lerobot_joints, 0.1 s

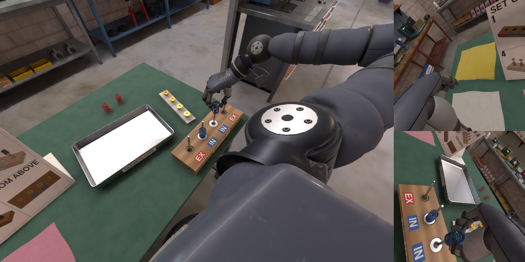R joints 65 118 -81 125 122 -45 -54, 311 -421 148, 2 0 -100, 71 71 1, 21, tips 16 27 125, 24 62 126, 6 64 125, -10 43 56, -22 42 51. L joints 75 112 -68 119 73 -68 47, 370 560 241, 0 0 -100, -82 -57 0, 96, tips 15 12 123, 21 -106 124, 4 -106 125, -13 -107 122, -28 -104 102. Torso joints 724. Base. Head -50 55. Camera 96 -55 575, 37 -44 -82, -77 -64 0
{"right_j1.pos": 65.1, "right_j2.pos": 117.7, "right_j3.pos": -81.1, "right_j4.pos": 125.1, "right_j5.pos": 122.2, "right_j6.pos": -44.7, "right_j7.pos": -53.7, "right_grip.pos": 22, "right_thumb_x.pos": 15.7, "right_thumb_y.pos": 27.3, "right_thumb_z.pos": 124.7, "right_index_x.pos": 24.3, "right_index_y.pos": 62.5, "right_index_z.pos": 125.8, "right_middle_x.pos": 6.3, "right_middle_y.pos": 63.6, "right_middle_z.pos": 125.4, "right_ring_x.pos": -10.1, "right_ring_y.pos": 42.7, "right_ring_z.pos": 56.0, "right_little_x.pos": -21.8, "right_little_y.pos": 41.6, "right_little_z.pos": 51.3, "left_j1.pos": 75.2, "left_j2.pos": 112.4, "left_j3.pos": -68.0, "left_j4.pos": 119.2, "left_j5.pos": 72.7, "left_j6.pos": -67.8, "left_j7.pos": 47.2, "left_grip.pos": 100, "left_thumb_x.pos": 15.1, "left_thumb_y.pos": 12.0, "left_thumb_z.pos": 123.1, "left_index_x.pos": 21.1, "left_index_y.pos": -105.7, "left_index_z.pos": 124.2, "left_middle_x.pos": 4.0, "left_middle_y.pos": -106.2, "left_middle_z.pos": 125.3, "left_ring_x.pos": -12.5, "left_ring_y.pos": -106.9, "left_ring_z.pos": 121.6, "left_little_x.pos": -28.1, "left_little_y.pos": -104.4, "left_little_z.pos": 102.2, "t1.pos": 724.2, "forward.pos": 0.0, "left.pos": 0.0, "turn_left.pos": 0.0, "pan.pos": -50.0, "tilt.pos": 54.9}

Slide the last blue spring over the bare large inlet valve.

{"right_j1.pos": 64.4, "right_j2.pos": 116.6, "right_j3.pos": -84.1, "right_j4.pos": 124.6, "right_j5.pos": 121.3, "right_j6.pos": -41.6, "right_j7.pos": -55.2, "right_grip.pos": 6, "right_thumb_x.pos": 16.9, "right_thumb_y.pos": 37.3, "right_thumb_z.pos": 122.6, "right_index_x.pos": 22.7, "right_index_y.pos": 55.0, "right_index_z.pos": 123.5, "right_middle_x.pos": 6.3, "right_middle_y.pos": 61.5, "right_middle_z.pos": 124.8, "right_ring_x.pos": -10.6, "right_ring_y.pos": 42.2, "right_ring_z.pos": 56.3, "right_little_x.pos": -21.0, "right_little_y.pos": 41.3, "right_little_z.pos": 51.3, "left_j1.pos": 75.2, "left_j2.pos": 112.4, "left_j3.pos": -68.0, "left_j4.pos": 119.2, "left_j5.pos": 72.7, "left_j6.pos": -67.8, "left_j7.pos": 47.2, "left_grip.pos": 100, "left_thumb_x.pos": 15.1, "left_thumb_y.pos": 12.0, "left_thumb_z.pos": 123.1, "left_index_x.pos": 21.1, "left_index_y.pos": -105.7, "left_index_z.pos": 124.2, "left_middle_x.pos": 4.0, "left_middle_y.pos": -106.2, "left_middle_z.pos": 125.3, "left_ring_x.pos": -12.5, "left_ring_y.pos": -106.9, "left_ring_z.pos": 121.6, "left_little_x.pos": -28.1, "left_little_y.pos": -104.4, "left_little_z.pos": 102.2, "t1.pos": 724.2, "forward.pos": 0.0, "left.pos": -0.1, "turn_left.pos": 0.0, "pan.pos": -49.9, "tilt.pos": 54.9}
